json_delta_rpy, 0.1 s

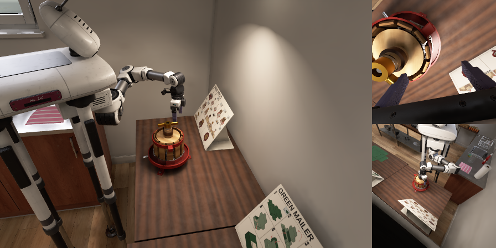R 596 -81 1043, 1 -1 -100, 79 61 0, 104. Base. Camera -40 -949 1730, 52 64 -57, 79 -62 2

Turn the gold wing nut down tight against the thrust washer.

{"arm": {"position": {"x": -0.5, "y": -2.5, "z": 0.0}}}
